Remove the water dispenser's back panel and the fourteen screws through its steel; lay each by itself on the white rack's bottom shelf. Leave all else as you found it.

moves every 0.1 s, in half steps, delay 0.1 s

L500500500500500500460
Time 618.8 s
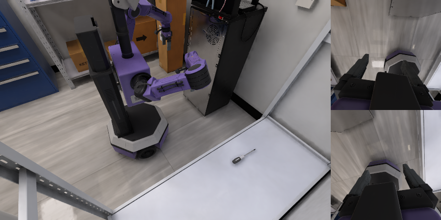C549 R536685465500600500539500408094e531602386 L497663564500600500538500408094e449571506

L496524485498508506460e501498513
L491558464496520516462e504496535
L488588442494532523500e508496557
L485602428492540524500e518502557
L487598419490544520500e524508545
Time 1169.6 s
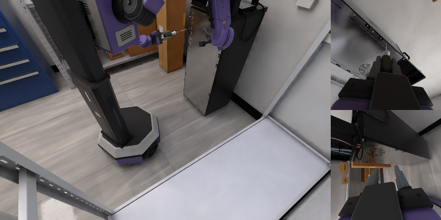C549 R570604465523550583539574445047e526499429 L503635560586500551477410538030e375612526

L500498503620500569500e500500497
L502498501620498569500
L500500500622498570500e502502497
L500498500622498570500
L500498500622498570500e500500500
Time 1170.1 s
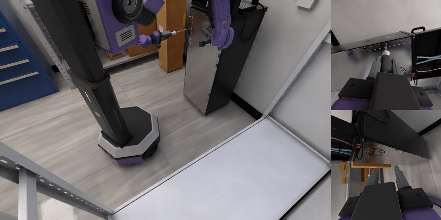C549 R570604465523550583539574445047e526499429 L503635560586500551524412459030e375612527

L500498500619498571500
L499500502620498569500e500500500
L499500502620498569500
L499500502622500570500e500500500
L500498503622498570500
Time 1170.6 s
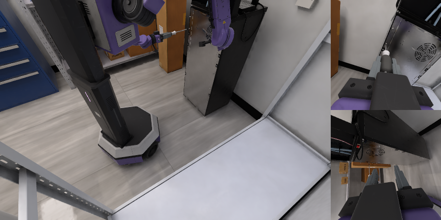C549 R570604465523550583539574445047e526499429 L503635560586500551551488415030e375611527

L502498501616498569500e501500498
L503500502595498556500
L506500505568498539500
L505500504541498522500
hold
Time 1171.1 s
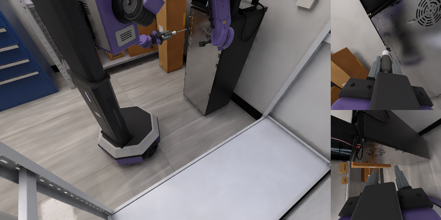C549 R570604465523550583539574445047e526499429 L504634560586500551538566435030e376611528

hold
hold
hold
hold
L504498505462500478500e504502495
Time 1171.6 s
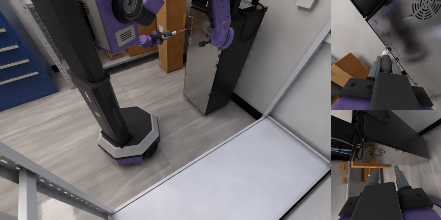C549 R570604465523550583539574445047e526499429 L504635560586500551535573442030e376611528

L505498506424500455500
L505498506392500437500e505502494
L506498505379498428500e505502494
L506498505375498427500e505504494
L506500505373498426500e505504496
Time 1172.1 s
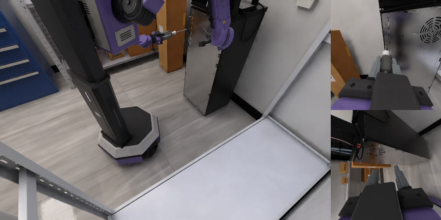C549 R570604465523550583539574445047e527499429 L504634560586500551550519415030e376611528

L506498505373498426500e505502496
L506500505379498428500e505502496
L506500505411498446500e505500496
Le504500498
L506498505478500486500
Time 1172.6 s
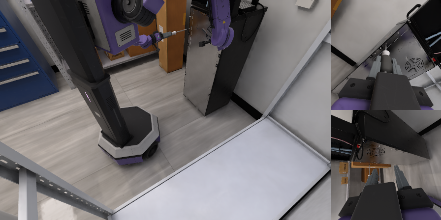C549 R570604465523550583539574445047e526499429 L504635560586500551540437434030e376612527

hold
hold
hold
L500498500
L491498496
L472500485
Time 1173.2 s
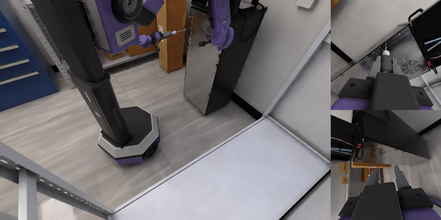C549 R570604465523550583539574445047e526499429 L504634560586500551537432437030e376612527

L455500473504498501500e454504489
L460500476536500521500e460504491
L476498485574500544500e477502494
L492498497606500562500e493500500
L502500501614500567500e500498500
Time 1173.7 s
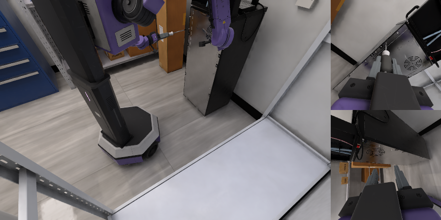C549 R570604465523550583539574445047e526499429 L498634557586500551543446428030e370612526

L502500501587500550500
L502498501551500529500
hold
hold
hold
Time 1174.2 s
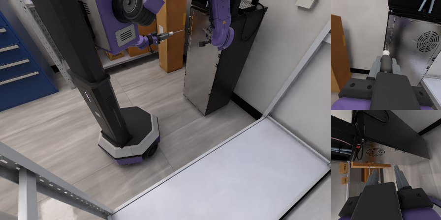C549 R570604465523550583539574445047e527499429 L498634557586500551551503414030e370612526

hold
L498500499
R500508500e499510502 L498508499e498510499
R500524500e499524502 L500524500e498526499
R500544500e500542500 L500542500e500542500
R500560500e506558499 L500560500e502552501
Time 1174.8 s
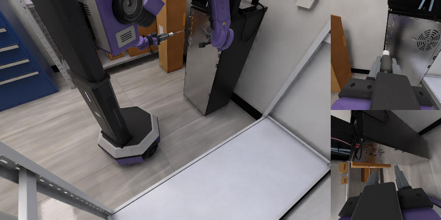C549 R570606465523550583539574445047e527500429 L498637557586500551551505414030e370613526

R500566500e506562499 L500566500e503556500
R500564500e506562499 L500564500e503556500
R498560499e503558500 L500558500e500556500
R498556499e500556500 L500556500e500556500
R498554499e497554500 L500554500e500556500
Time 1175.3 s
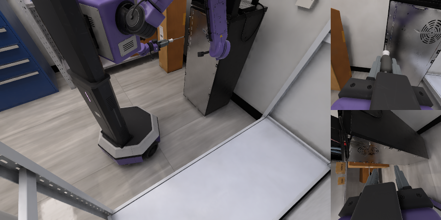C549 R570619465523550583539574445047e528512429 L498649557586500551551505414030e370624526

R500546500e493550503 L500546500e497556500
R500532500e490536503 L500532500e494544501
Re492518501
hold
hold
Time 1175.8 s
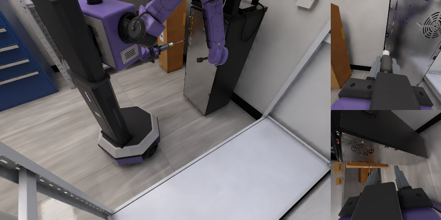C549 R570626465523550583539574445047e527521430 L498656557586500551551505414030e370633526

hold
hold
L503502500
L507508500e511492515
L512512504e520486527
L511514505e519484528
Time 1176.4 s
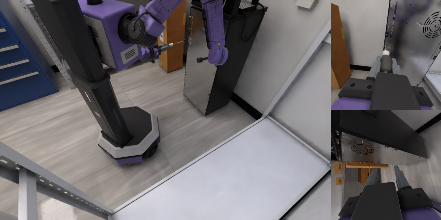C549 R570626465523550583539574445047e526521429 L499657557586500551551505414030e371634527

hold
L502504504
hold
hold
hold
L513500507
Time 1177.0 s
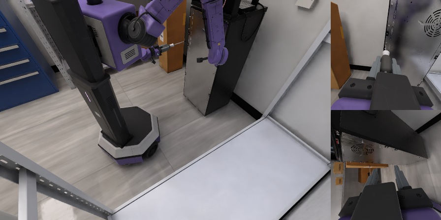C549 R570626465523550583539574445047e526521429 L500658558586500551551505414030e373632530

L525500513
L529498514
L525500513
L516498509
L511500505
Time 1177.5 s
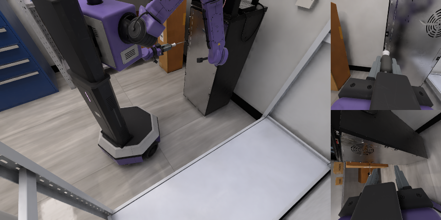C549 R570626465523550583539574445047e526521429 L504659560586500551551505414030e377631531

L506500505
L506500505
hold
hold
L502498501
hold
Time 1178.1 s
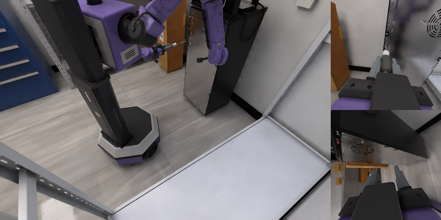C549 R570626465523550583539574445047e526521429 L505659561586500551551505414030e379631531

hold
L502496501
L502494501
L500494503
L500494503
hold
L502498501
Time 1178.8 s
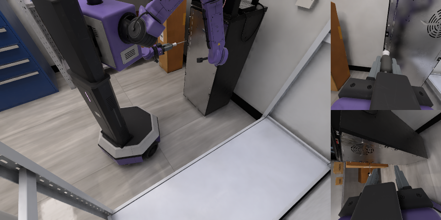C549 R570626465523550583539574445047e526521429 L505658561586501551551505414030e379631531

L503500502
L506500502496500495500
L506500502463500476500e506502495
L508498503432500458500
L506498505433500459500
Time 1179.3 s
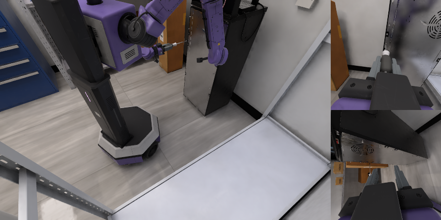C549 R570626465523550583539574445047e526521429 L506658561586500551551500414030e379631531

hold
hold
hold
hold
hold
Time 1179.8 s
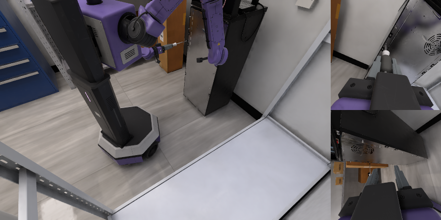C549 R570626465523550583539574445047e527521429 L506658561586500551548467419030e379631531

L508498503460500474500e506502495
L508498503419500452500e506504495
L508498503387500434500e506504495
L508498503376500426500e505502496
L508498503371500422500e506500499
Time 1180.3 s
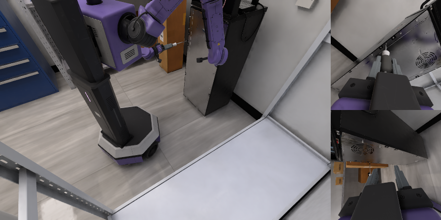C549 R570626465523550583539574445047e527521429 L506658561586500551535428441030e379631531

L506498505370500421500e506500499
L506496505368502423500e504500498
L506496505368502423500e504500498
L508498503368500423500e506500499
L508498503368500420500e506500499
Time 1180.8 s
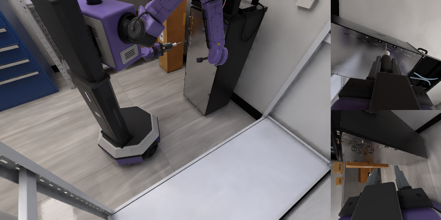C549 R570626465523550583539574445047e527521429 L505658561586500551492401514030e379631530

L508498503368500420500e506500499
L508498503368500423500e506500499
L508496503368500423500e506500499
L508496503368500423500e506500499
L506498505368500423500e506500499
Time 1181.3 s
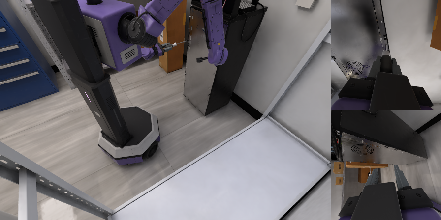C549 R570626465523550583539574445047e527521429 L506658561586500551451473583030e379632530

L506498505370500421500e506500499
L506498505370500421500e506500499
L505498504376500426500e506500499
L502496501414500448500
L498496499460500476500
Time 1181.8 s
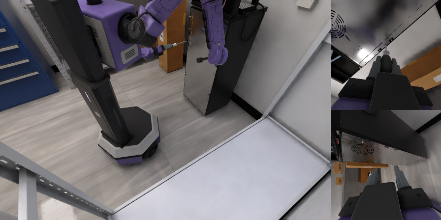C549 R570626465523550583539574445047e527521429 L505658561586500551462567564030e379632530

L497498498503500500500
L498498499530500517500
L498498499561500534500e500500500
L500498500589500551500
L498498499609500561500e500502497
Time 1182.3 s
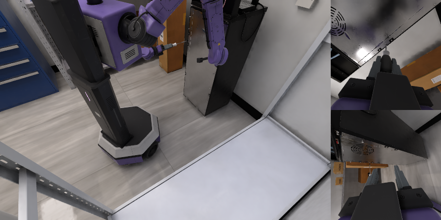C549 R570626465523550583539574445047e527521429 L505658561586500551458558570030e378632530

L500498500617500567500
L500498500619500568500
L500498500621500568500e502500501
L500498500621500568500
L500498500623500569500
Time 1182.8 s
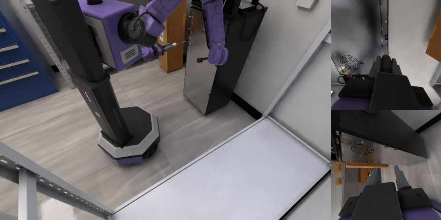C549 R570626465523550583539574445047e527521429 L505658561586500551451470582030e378631530

L500498500620500569500e501500498
L500498500620500569500
L501498498621500568500e501502498
L500498500623500569500
L500498500622500570500e500500500
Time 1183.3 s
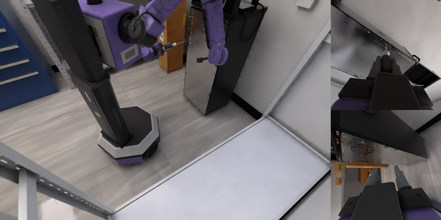C549 R570626465523550583539574445047e527521429 L505658561586500551480408534030e378631530

L500498500622500570500
L500498500621500568500e501500498
L500498500621500568500
L500498500621500568500
L500498500620500569500e502500501
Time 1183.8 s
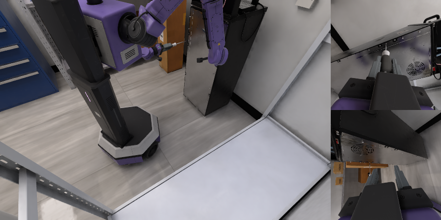C549 R570626465523550583539574445047e527521429 L505658561586500551531420448030e378631530

L500498500622500570500
L501498498622500570500e500500500
L501498498622500570500
L500498500621500568500e502500501
L500498500620500569500
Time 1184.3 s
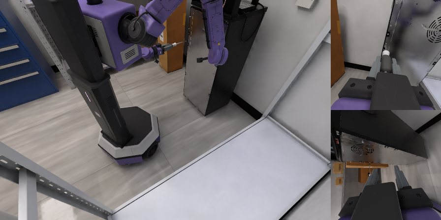C549 R570626465523550583539574445047e527521429 L505658561586500551551504414030e378631531

L502498501617500567500e502500501
L503498502596500555500
L508498503571500539500
L506498502541500522500
hold
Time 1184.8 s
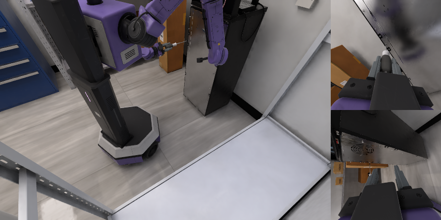C549 R570626465523550583539574445047e526521429 L505658561586500551535573441030e379631531

hold
L503498502
hold
hold
L505498504461500475500e505502496
L508498503421500453500
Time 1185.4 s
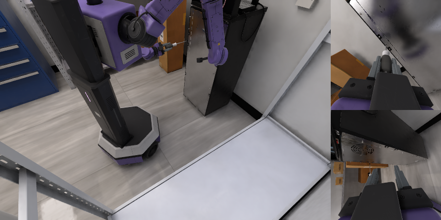C549 R570626465523550583539574445047e526521429 L505658561586500551533577445030e379631532

L508498503389500432500e505502496
L508498503374500424500e505502496
L506498505370502421500e504502495
L506498505368502423500e502500497
L506496505368502423500e504500498
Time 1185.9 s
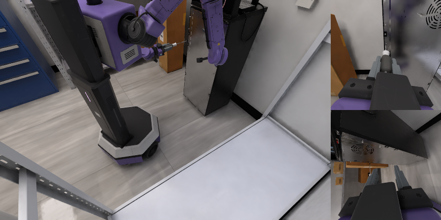C549 R570626465523550583539574445047e526521429 L505659561586500551550521416030e379631531

L506496502368500423500e504500498
L508498503367500421500
L508498503367500421500e506500499
L506498505368502420500e504500498
L506498505367502421500e504502498
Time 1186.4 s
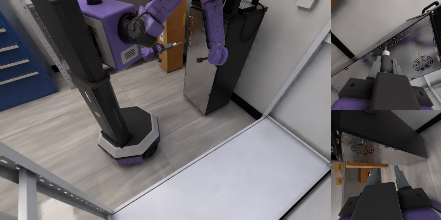C549 R570626465523550583539574445047e527521429 L505658561586500551531421448030e379631531

L508498503367500421500e504500498
L508496503367500421500e506500499
L508498503368500423500e506500499
L508498503370500421500e506500499
L506498505370500421500e506500499
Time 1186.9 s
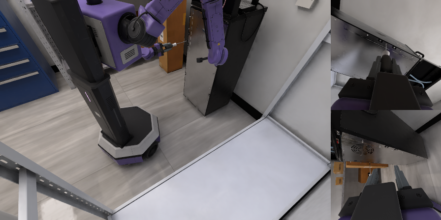C549 R570626465523550583539574445047e527521429 L505658561586500551481407531030e379632530

L508498503367500421500e506500499
L506496505367502421500e504500498
L506498505367500421500e504500498
L508498503367500421500e506500499
L508498503367500421500e506500499
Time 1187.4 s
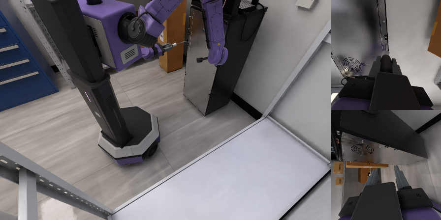C549 R570626465523550583539574445047e527521429 L505658561586500551450483585030e379632530

L508498503367500421500e506500499
L505498504376500426500e504500501
L502498501416500449500
L498498499460500476500
L497498498503500500500
